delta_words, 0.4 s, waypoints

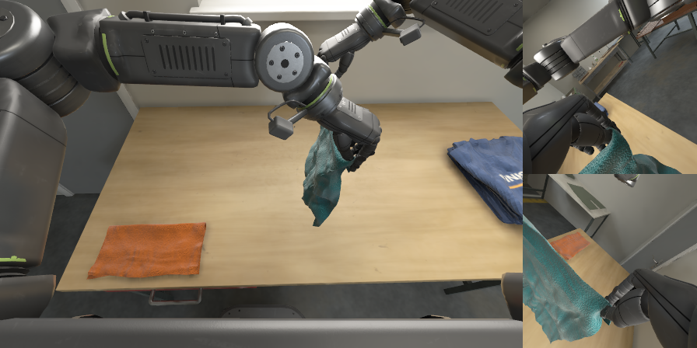R 150 286 449, 0 100 0, -100 0 0, 0, tips 13 37 104, 18 43 106, 3 37 105, -10 38 102, -24 73 92. L 149 287 226, 20 98 -5, -95 20 24, 0, tips 10 -39 105, 19 -43 106, 3 -42 107, -11 -38 102, -24 -40 92. Base. Head 0 54. Camera 1449, 0 82 58, 100 0 0

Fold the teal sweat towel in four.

R left 1 down 1 away 1 tipaway 0t505533479i497479489m502490494l500500500 L left 1 up 1 near 1 tipaway 0t508463478i496523488m501513492r500500500l500500500 B500500500
